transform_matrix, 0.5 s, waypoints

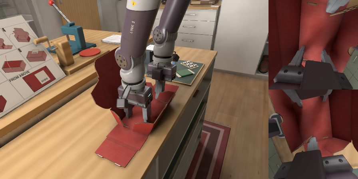R 438 -92 26, 1 17 -99, 100 1 1, 0. L 454 39 16, 1 -7 -100, -100 -1 -1, 59. Base. Camera 206 411 407, 48 -70 -53, -85 -52 -7
right matrix: -0.011 1.000 0.009 0.438 0.986 0.009 0.168 -0.092 0.168 0.010 -0.986 0.026; gripper: 0.000
left matrix: 0.007 -1.000 0.007 0.454 -0.998 -0.007 -0.067 0.039 0.067 -0.006 -0.998 0.016; gripper: 0.059
base: 0.000 0.000 0.000

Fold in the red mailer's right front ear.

right matrix: -0.009 1.000 0.006 0.435 0.985 0.008 0.174 -0.082 0.174 0.007 -0.985 0.027
left matrix: 0.008 -1.000 0.008 0.451 -0.997 -0.009 -0.075 0.039 0.076 -0.008 -0.997 0.007; gripper: 0.060
